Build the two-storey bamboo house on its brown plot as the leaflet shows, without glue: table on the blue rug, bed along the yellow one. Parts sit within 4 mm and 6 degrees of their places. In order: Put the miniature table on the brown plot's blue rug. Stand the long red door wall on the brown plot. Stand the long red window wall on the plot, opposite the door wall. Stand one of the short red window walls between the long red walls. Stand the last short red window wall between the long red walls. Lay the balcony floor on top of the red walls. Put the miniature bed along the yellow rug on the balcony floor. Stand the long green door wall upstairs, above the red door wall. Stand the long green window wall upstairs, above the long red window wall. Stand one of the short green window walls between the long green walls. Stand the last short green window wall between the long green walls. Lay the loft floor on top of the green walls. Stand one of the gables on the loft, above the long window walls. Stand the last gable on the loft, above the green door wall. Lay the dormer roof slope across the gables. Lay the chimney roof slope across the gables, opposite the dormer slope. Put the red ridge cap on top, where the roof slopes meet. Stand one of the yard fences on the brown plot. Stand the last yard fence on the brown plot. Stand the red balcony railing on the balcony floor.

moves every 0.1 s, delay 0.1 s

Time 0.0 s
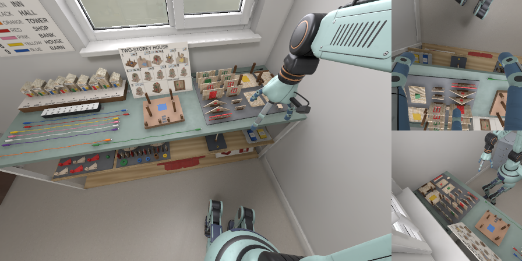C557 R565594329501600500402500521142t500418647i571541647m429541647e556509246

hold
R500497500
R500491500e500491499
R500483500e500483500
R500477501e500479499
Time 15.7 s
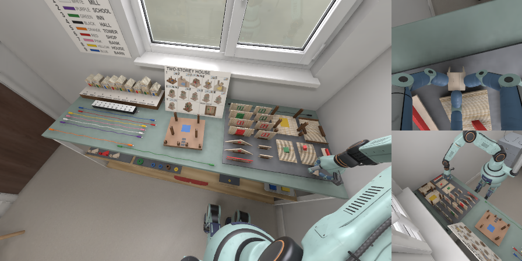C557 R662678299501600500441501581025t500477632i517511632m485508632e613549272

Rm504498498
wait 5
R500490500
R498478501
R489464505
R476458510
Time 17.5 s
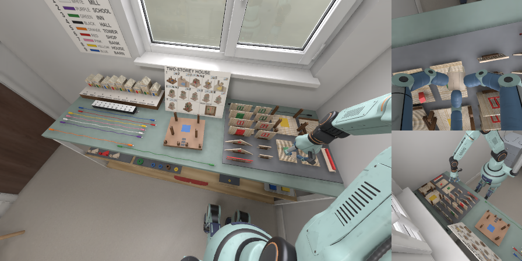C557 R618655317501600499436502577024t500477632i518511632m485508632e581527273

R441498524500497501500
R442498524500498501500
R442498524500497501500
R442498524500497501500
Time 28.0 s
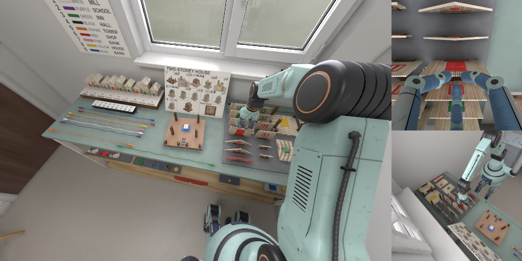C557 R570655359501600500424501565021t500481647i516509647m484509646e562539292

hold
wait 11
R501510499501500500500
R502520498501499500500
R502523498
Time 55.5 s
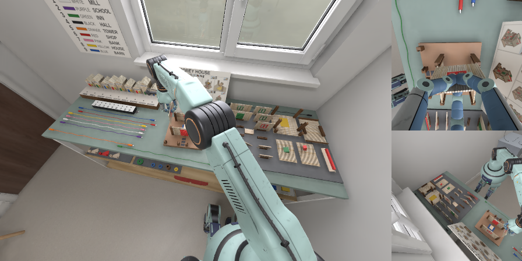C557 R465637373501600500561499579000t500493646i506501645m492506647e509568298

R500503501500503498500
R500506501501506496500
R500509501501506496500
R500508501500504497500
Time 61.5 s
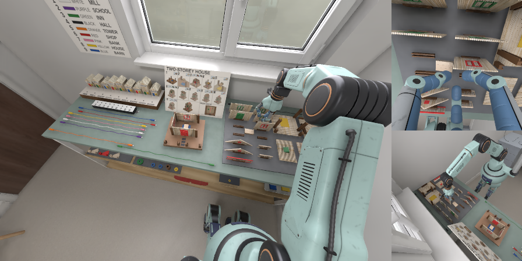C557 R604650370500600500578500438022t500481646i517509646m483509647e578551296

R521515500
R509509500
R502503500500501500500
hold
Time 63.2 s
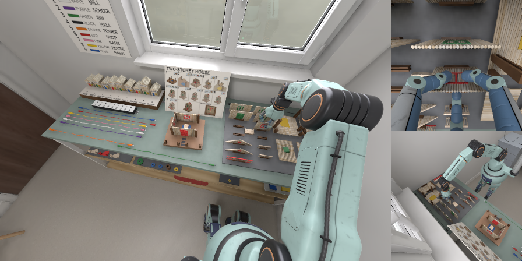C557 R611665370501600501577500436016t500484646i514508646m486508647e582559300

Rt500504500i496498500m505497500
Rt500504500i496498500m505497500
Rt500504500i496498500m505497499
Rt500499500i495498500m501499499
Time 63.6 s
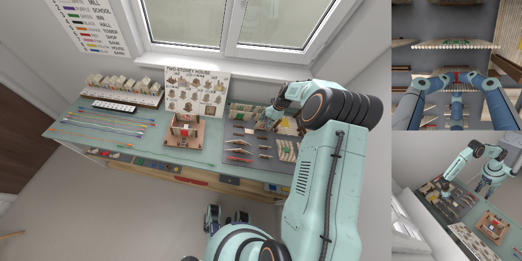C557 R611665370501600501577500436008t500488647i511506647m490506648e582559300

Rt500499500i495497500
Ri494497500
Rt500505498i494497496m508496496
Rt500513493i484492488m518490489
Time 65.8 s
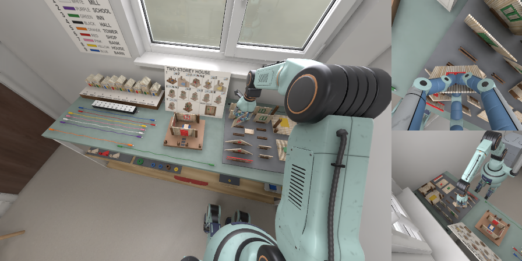C557 R560647369502600501600498507000t500492644i505501645m491504646e555540293

R442487499499475500500
R442487499499475500500
R442488499500474501500
R441488499500472501500
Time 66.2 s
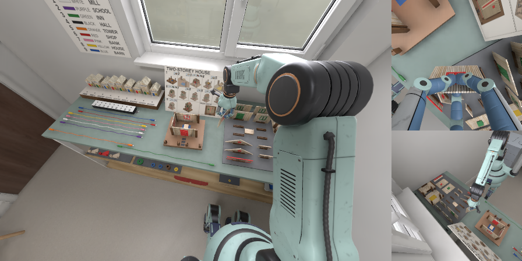C557 R535641368502600501590498543000t500492644i505501645m491504646e544538292

R443489499499470500500
R447491499499473500500
R454494500500479500500
R466499500500488500500
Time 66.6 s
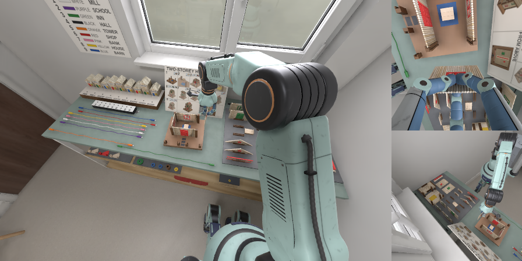C557 R511637368502600501565498576000t500492644i505501645m491504646e534541292

R478503499500496501500
R489504500
hold
R500500500
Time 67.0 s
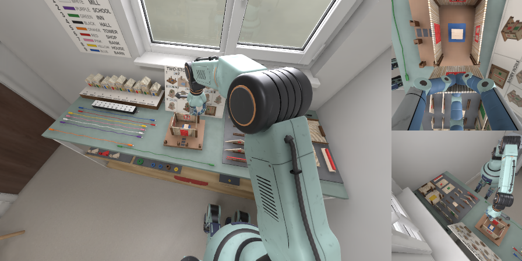C557 R502637368502600501560498580000t500492644i505501645m491504646e531542292

hold
hold
R501504501500502498500
R502508501499503497500
R502509501499503498500
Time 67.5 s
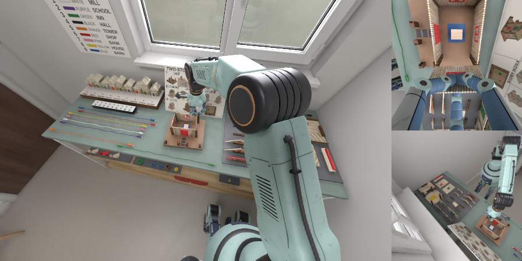C557 R503638368503600501561497579000t500492644i505501645m491504646e530544293

R501508500
R501507500
R500506500
hold
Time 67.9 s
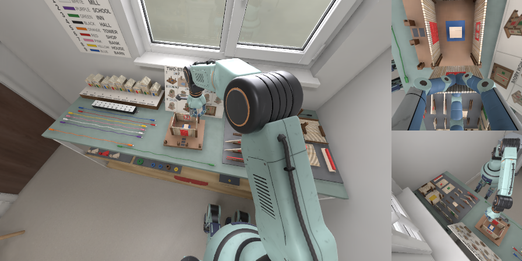C557 R503642368504600500563497578000t500492644i505501645m491504646e530545294

R500501500
hold
hold
R500510500
R500520500
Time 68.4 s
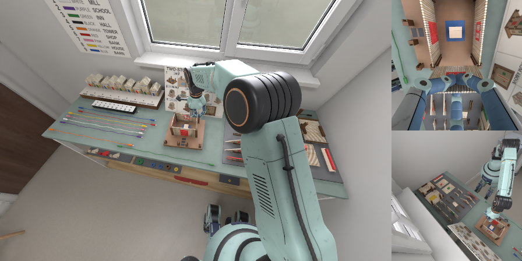C557 R503643369504600501563497578000t500492644i505501645m491504646e530546295

R500528500
R500531500
R501530501
R501525501
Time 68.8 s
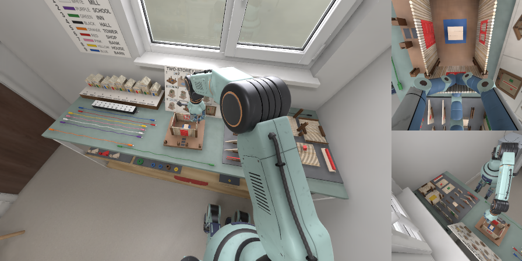C557 R503655368504600500563497578000t500492644i505501645m491505646e529552298

R500518500
R500511500
hold
R500501500
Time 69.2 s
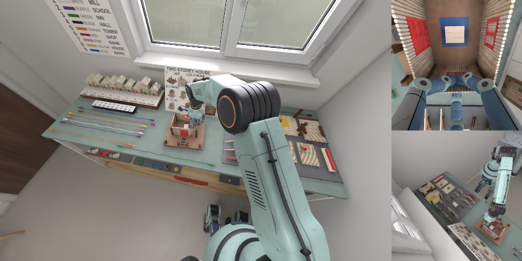C557 R503662369504600500563497578000t500492644i505501645m491505646e528555300

R500500500
hold
Rt500514492i481491486m521488485
Rt500505498i493497496m508496496
Rt500499500i501500500m499500500
Rt500497500i503501500m498501500
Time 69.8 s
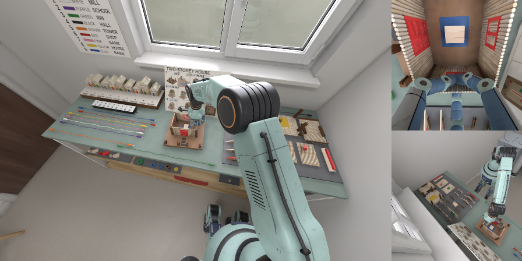C557 R503662369504600500563497578001t500491645i506501645m491505647e528554300

Rt500495500i504502500m496502500
Rt500494500i508506500m493504499
Rt500493501i508507501
Ri506506501m497502500
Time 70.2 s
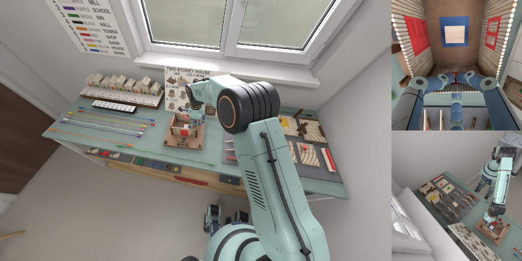C557 R503662369504600500563497578014t500485645i512505645m485508646e528554300

R500498500t500498501
R500489500
R500480500
R500474500
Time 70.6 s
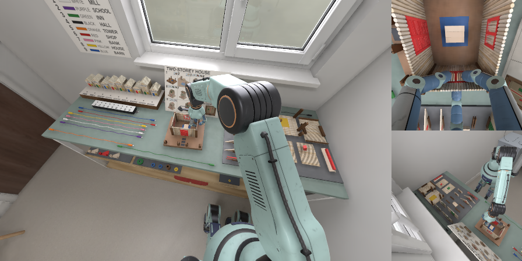C557 R503659369504600501563497578022t500481646i516509646m483509646e529552298

R503473500
R515478500
R530485501t500493500i505504500m495503500
R545491502501504500500t500492500i507504500m493504500
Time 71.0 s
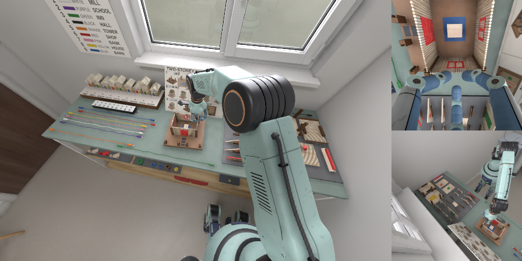C557 R508649369504600501563497578022t500481646i517509646m483509646e533546296

R555494503503509500500
R560497502504510499500t500497500
R561499502503509499500
R560500502503508499500
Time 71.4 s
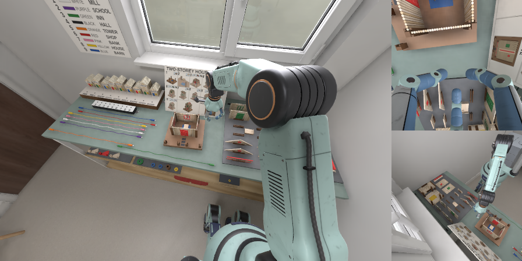C557 R532647370505600504571494570037t500473646i523513646m477513646e545540293

R560500502503508498500
R559500502503508498500
R560500503503508498500
R560500503503508498500
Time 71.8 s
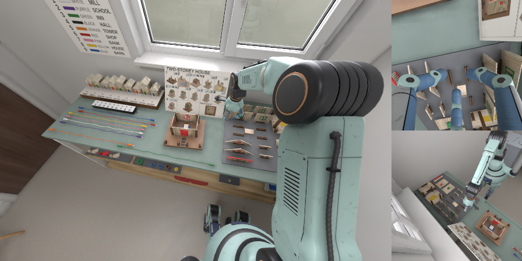C557 R558647370507599508579490561038t500473646i523513646m477513646e556538292

R560500502502507499500
R560500502502507499500
R560500502503508498500
R560500502503508497500
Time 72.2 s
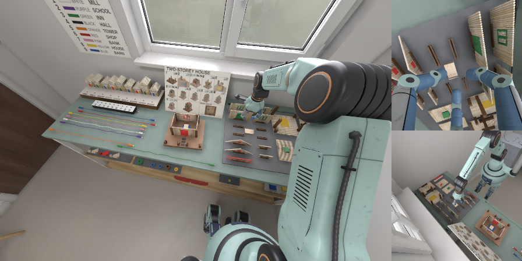C557 R584647371509599510585487551038t500473646i523513646m477513646e567540292

R559500503503507497500
R560502502503508498500
R559502502503509498500
R555503502503509497500
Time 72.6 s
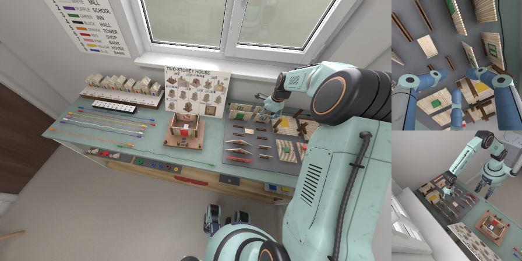C557 R611647372513598513590482540038t500473646i523513646m477513646e578545293

R548504502502507497500
R536507502
R524509501501501499500
R512506501
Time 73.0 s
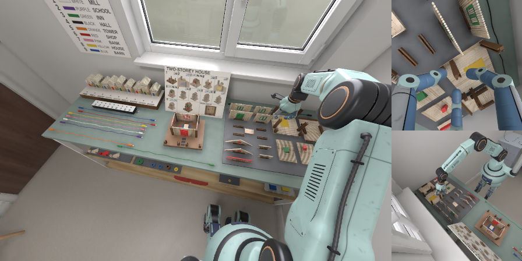C557 R629649373517598514593479532038t500473646i523513646m477513646e585551294

hold
R500500500500500500500
hold
hold
R500506499
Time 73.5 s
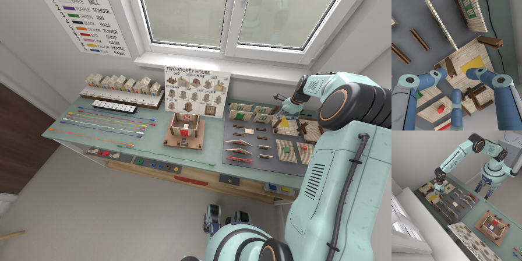C557 R631650373517597514593479532038t500473646i523513646m477513646e586552294

R501513499500499500500
R502518500
R502520500
R501518500
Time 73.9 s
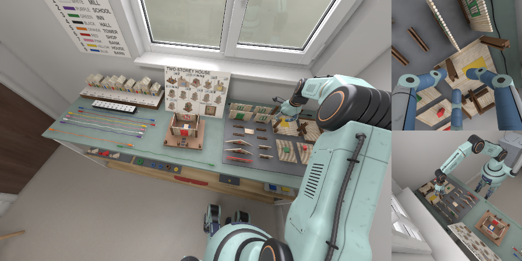C557 R632656373517598515592479532038t500473646i523513646m477513646e587555296

R500514500
R500507500
hold
hold
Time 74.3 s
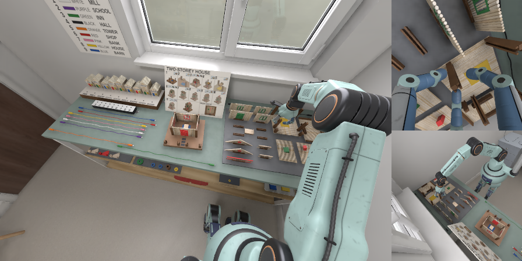C557 R632661373517597515592479532038t500473646i523513646m477513646e587557296

Rt500506500i495498500m505498500
Rt500512500i490495500m510495500
Rt500512500i490495500m510494500
Rt500503500i497498500m503498500
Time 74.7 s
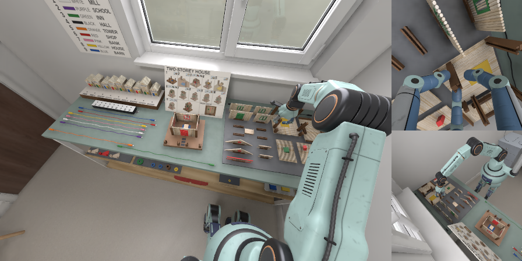C557 R632661373517597515592479532020t500483647i516509647m484509647e587557296

Rt500505497i493496496m507496496
R500500500t500511494i486491491m515491491
Rt500516492i481489489m520489488
Ri486492492m517488489
